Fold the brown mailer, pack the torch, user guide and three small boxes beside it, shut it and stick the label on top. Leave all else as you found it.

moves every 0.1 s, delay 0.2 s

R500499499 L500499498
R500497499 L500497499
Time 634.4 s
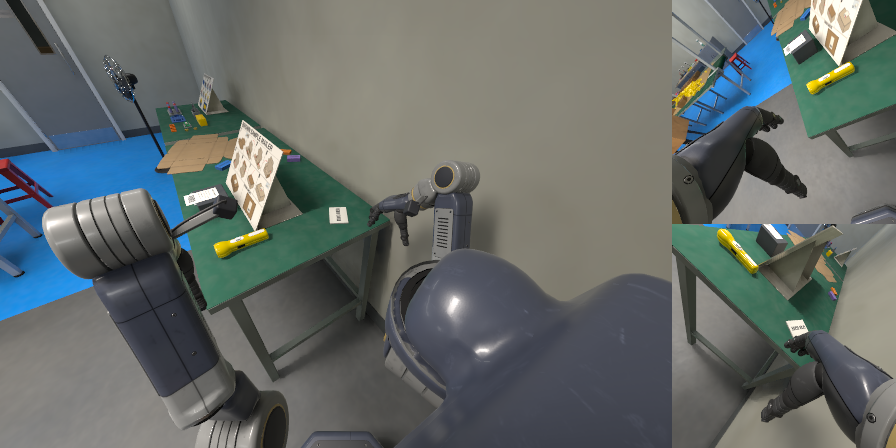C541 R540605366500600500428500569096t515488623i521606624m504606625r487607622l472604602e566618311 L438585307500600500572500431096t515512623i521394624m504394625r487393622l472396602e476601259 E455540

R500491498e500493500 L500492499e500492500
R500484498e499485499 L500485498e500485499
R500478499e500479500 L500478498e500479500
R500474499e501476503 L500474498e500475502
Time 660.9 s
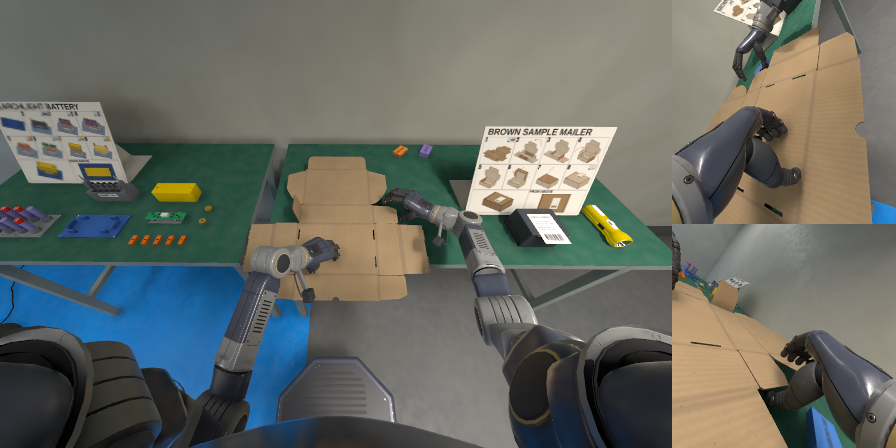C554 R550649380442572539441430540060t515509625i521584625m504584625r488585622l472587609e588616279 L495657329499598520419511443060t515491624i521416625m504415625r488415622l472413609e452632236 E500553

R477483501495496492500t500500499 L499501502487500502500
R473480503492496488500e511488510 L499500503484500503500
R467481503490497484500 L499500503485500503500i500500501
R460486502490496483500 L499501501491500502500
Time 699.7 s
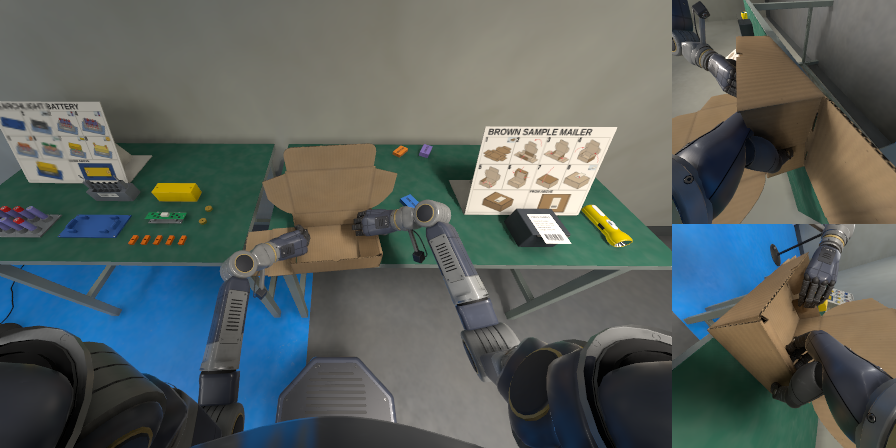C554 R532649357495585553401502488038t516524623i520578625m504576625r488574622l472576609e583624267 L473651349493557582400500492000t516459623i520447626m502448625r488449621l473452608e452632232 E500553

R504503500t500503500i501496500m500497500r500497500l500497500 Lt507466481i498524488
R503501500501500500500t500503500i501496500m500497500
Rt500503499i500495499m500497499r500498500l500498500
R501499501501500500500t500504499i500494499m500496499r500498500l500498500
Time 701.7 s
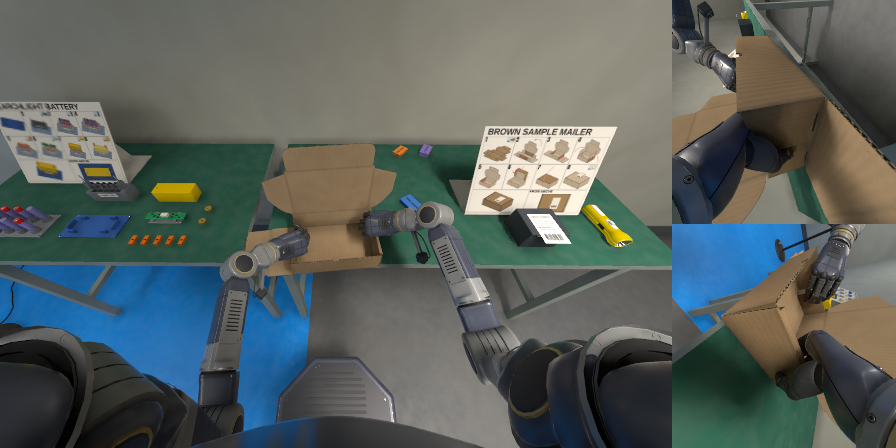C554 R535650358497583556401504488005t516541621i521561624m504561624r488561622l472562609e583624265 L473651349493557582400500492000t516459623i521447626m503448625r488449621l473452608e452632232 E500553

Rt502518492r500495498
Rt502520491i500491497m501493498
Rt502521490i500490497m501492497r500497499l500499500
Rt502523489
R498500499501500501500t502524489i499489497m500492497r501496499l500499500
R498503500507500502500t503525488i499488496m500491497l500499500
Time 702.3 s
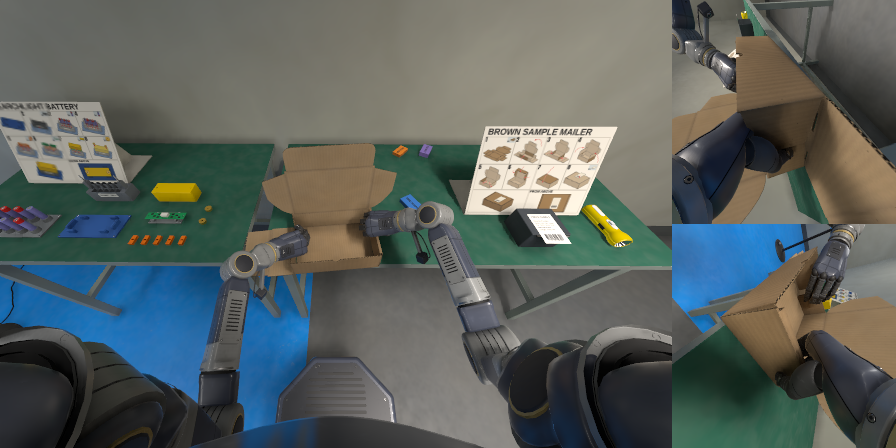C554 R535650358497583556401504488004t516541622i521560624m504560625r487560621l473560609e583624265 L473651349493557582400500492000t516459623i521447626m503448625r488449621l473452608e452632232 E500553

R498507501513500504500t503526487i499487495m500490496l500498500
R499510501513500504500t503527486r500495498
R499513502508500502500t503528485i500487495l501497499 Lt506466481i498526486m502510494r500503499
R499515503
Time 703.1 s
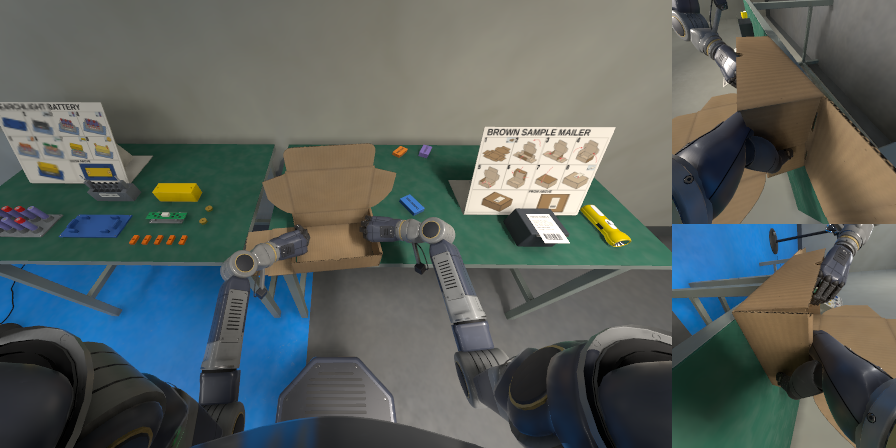C554 R535652359492571570401500488003t514541622i521559624m504560625r487560622l471560609e577629257 L473651350493557582400500491000t515459623i521447626m502449625r488449621l473452608e453632234 E500553

hold
Rt506530484i499485494
Rt505523489i499489496m500492497r500496498l501498500
Rt504516494i499493498m500494498r500497499
R499518503t503512496i499495499m500496498
R499518503t503509497i499497499r501498500
R500518503t503508498i500498500m501497499
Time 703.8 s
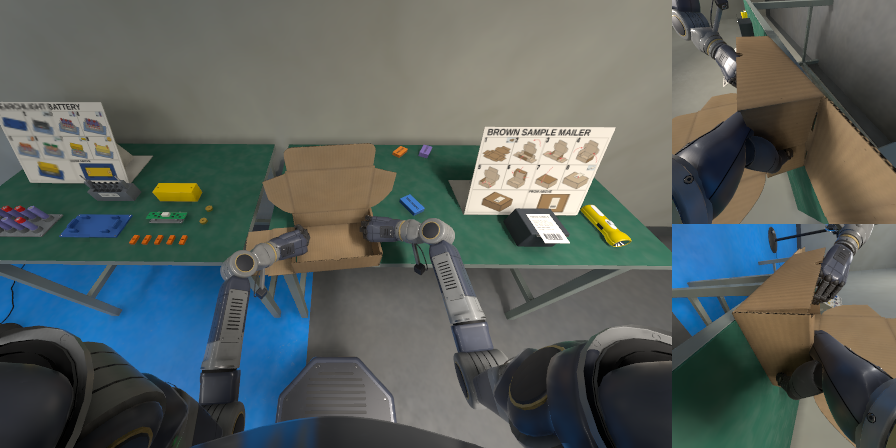C554 R535652359492572569401500489004t513540623i521559624m504559625r487559621l471559610e578629257 L473651350493557582400500491000t515459623i521447626m502449625r488449621l473452608e453632234 E500553

R500519503t503507498i500499500m501498500
Rt503506498
Ri500500499m500499500 Lt506467482i498526486
Rt503505499
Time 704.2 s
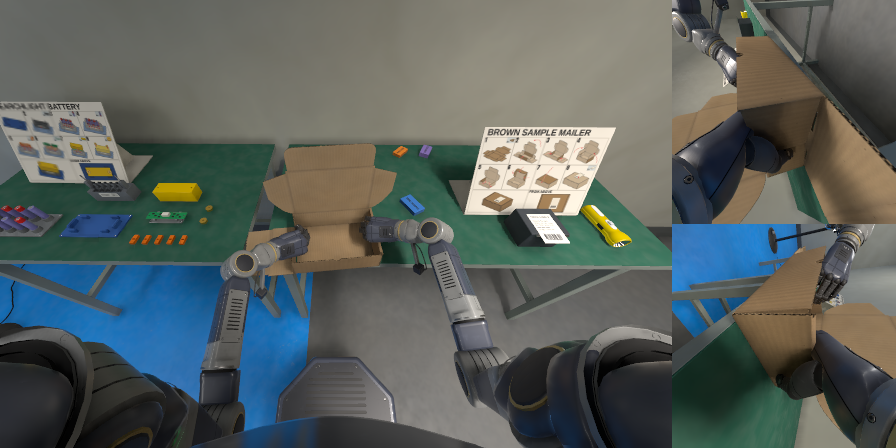C554 R534653359493573568401500490006t513538623i521559624m504559625r488559622l472558609e578628258 L473651350493557582400500491000t515459623i521447626m502449625r488449621l473452608e453632234 E500553

Ri500501500
Rt503507498i500499500
R501513503t504518493i500493498m500496498r500497499
R501508502t506531485i499486495m500492496r500496498
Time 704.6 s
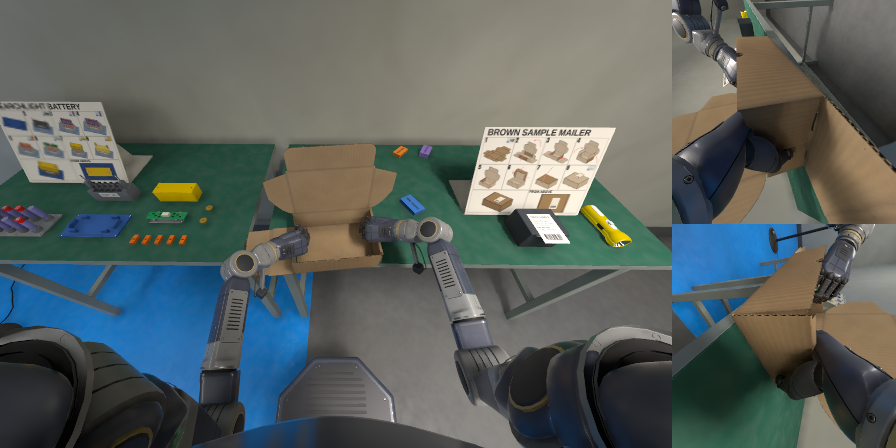C554 R534653359493574567401500490007t513537623i521560624m504559625r488559622l472558609e578628258 L473651350493557582400500491000t515459623i521448626m502449625r488449621l473452608e453632234 E500553

R501507502t507535481i499484493m500490495r500495498
R501507502504498501500l501498499
Rt507535481m501490496l501497499
hold
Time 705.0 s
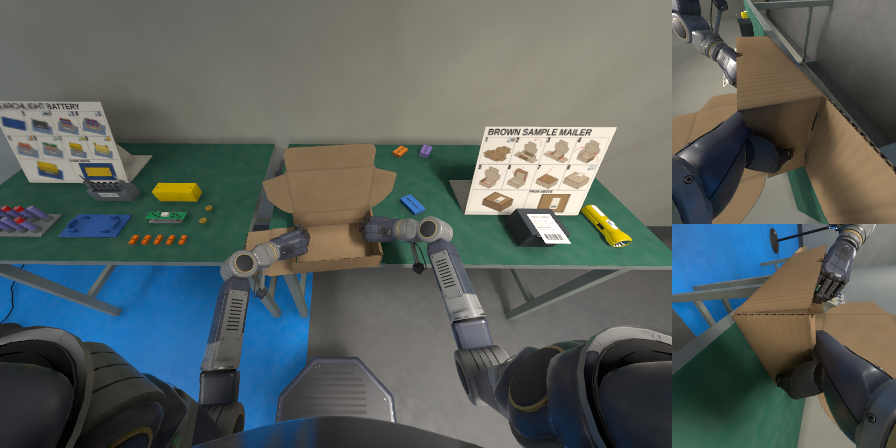C554 R534653359493574567401501489004t513539623i521557624m504558624r488558621l472558609e578628258 L473651349493557582400500492000t515459623i521448626m502449624r488449621l473452608e453632233 E500553

Rl500498500
hold
R501508502
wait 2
Rt506532483i499486495m500491496l501499499
Rt504525488i500490496m500494497r500497499
R501510502t504518492i500494498m500495498r500498499 Lt505467482i498527485m503511494
R501512502t503515495i500496499m500496499l500499500
R501514502t503512496i499497499m500497499
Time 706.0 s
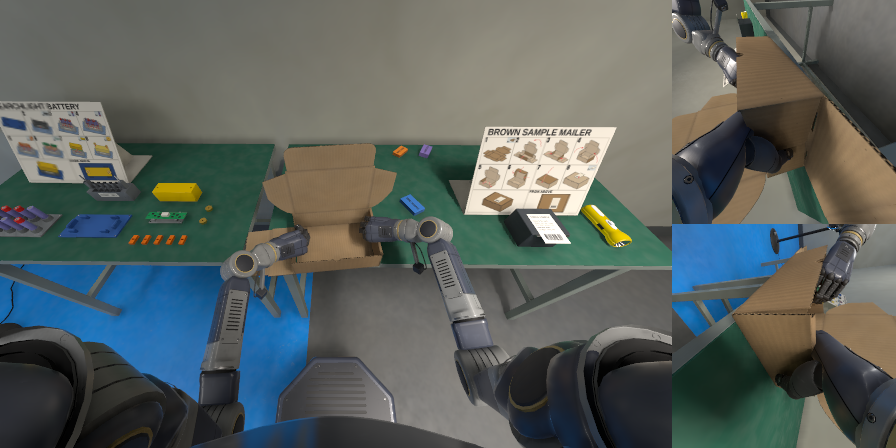C554 R534653359493574567401501489004t514539623i521557624m504558625r487558621l473558609e578628258 L473651349493557582400500492000t515459623i521448626m503449625r488449621l473452608e453632233 E500553

R501516502t502510497i500498500m500498499r500499500 Lm499510494
Rt502509497i500499500
Rt502508498
Rt503507498i500500499
Rm500499500
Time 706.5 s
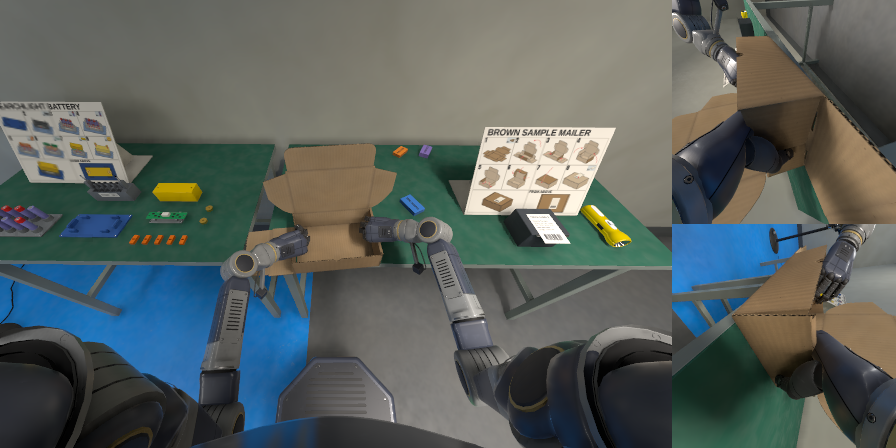C554 R534653359493574567401500489006t513537624i521558624m504558625r487558622l472558609e578628258 L473651350493556582400500491000t516460624i521448626m506449625r488449621l473452608e453632234 E500553

Rt502506498
R502510503i500500501
R502503503t502505499
R502497502i500500501
R501493502
R501493502i500499499m500497499
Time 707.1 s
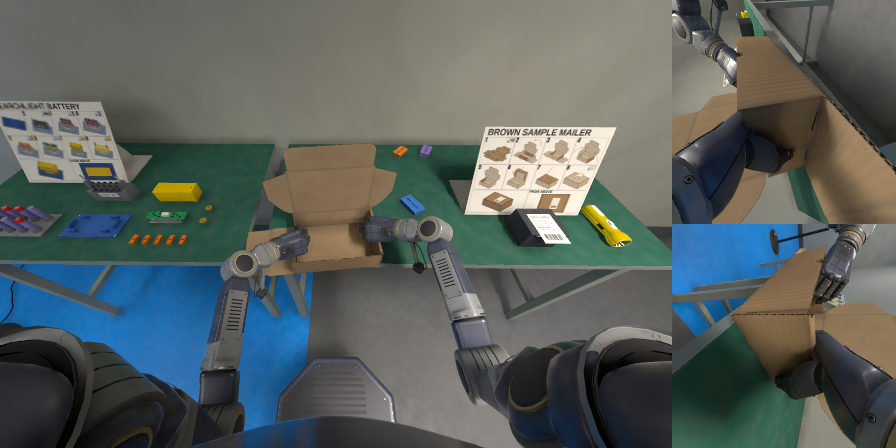C554 R534653359493574567401501489007t514537624i521559625m504559625r487558622l472558609e578628258 L473651349493557582400500492000t516460624i521448626m506449624r488450621l473452608e453632233 E500553

Rt499505498
Lt506467482
Rt498506498
hold
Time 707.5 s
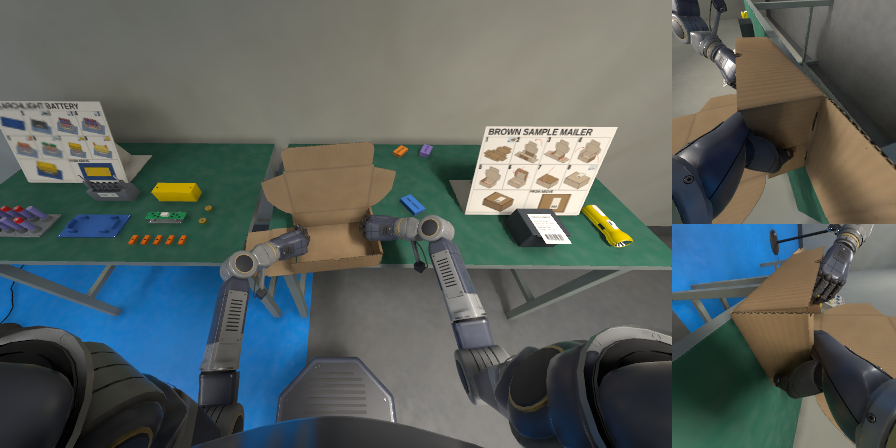C554 R534651359492573568401501488007t516537624i521559624m504558625r487559622l473558609e578628257 L473651349493557582400500492000t516460624i521448626m506449624r488450621l473452608e452632232 E500553

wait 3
R502502500t497505499
R502505500
R501508500
R501510500
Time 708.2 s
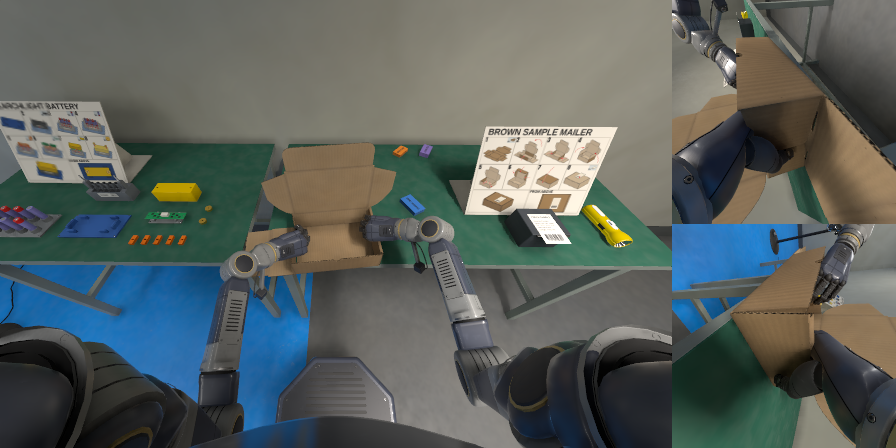C554 R534652359492572568401501488006t514537624i521559624m504558626r487559622l473558609e578628257 L473651349493557582400500492000t516460624i521448626m506449624r488450621l473452608e452632232 E500553

R501514500e501501497
R501517500t502505498
R502517500
R502517501
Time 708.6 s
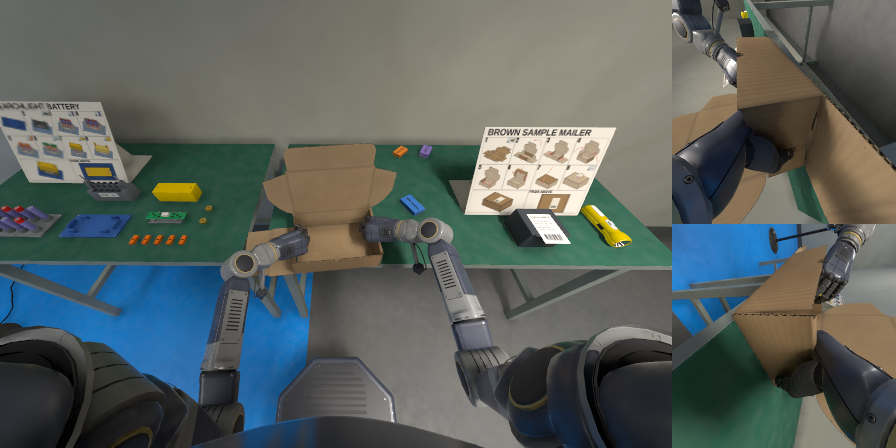C554 R534653359493573568401500489007t512537624i521559624m504558625r487558622l472558609e579628258 L473651350493556582400500491000t516460624i521448626m506449624r488450621l473452608e453632233 E500553

hold
hold
R502509501t503508498i500499500
R502503501t503510498i500497500m500497499
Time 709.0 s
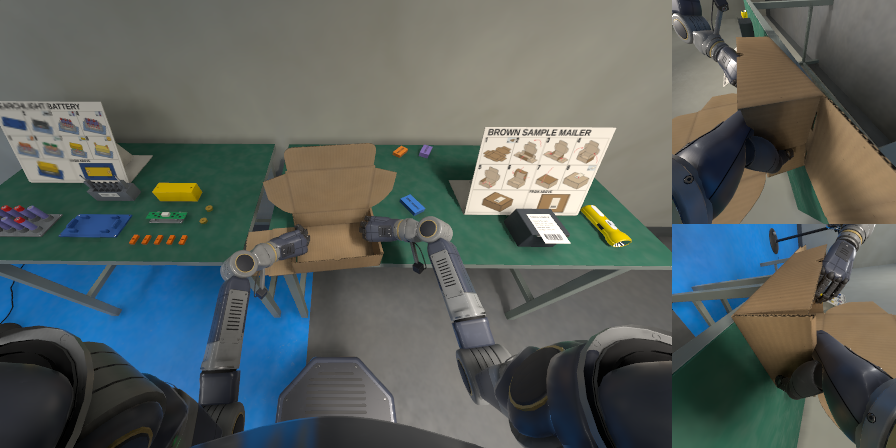C554 R534653359493574567401500489007t512537624i521559624m504558625r487558622l472558609e579628259 L473651350493557582400500491000t516460624i521448626m506449624r488450621l473452608e453632233 E500553

R501497501
R501492501t502510497
R501492501
hold
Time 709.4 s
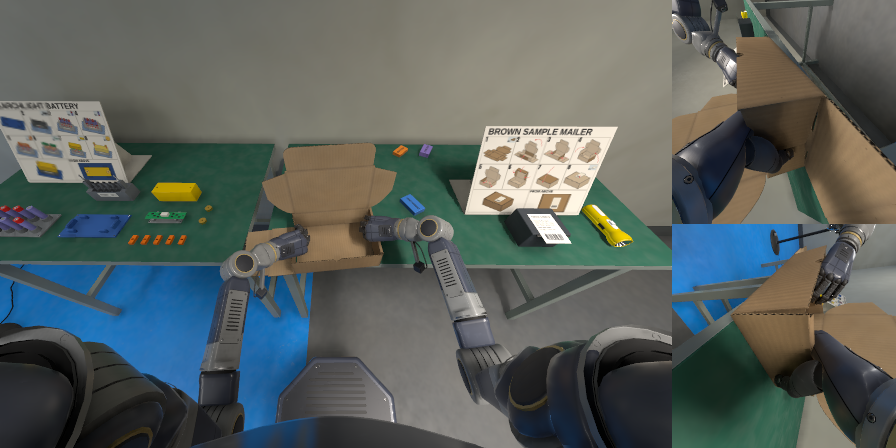C554 R534651359493573567401501488006t515538624i521558625m504558626r487559622l473558609e579628258 L473651349493557582400500492000t516460624i521448626m506449624r488450621l473452608e452632232 E500553

Rt500510497
Rt499510497
hold
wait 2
R502499500 Lt507467483i498527485
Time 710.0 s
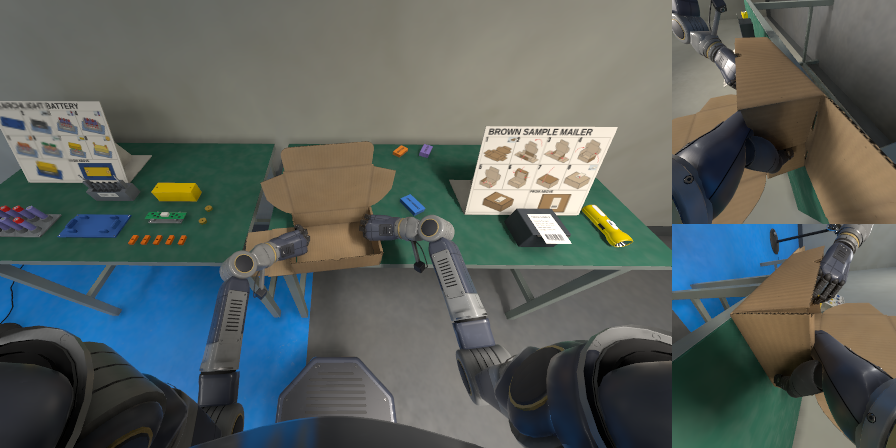C554 R534651359493573568401501488006t515537625i521558625m504558626r487559622l473558609e579628257 L473651349493556582400500492000t516460624i521448626m506449624r488450621l473452608e452632232 E500553

R502502500t498510496m500496498
R502506500
R501510500
R501512500
R501518500
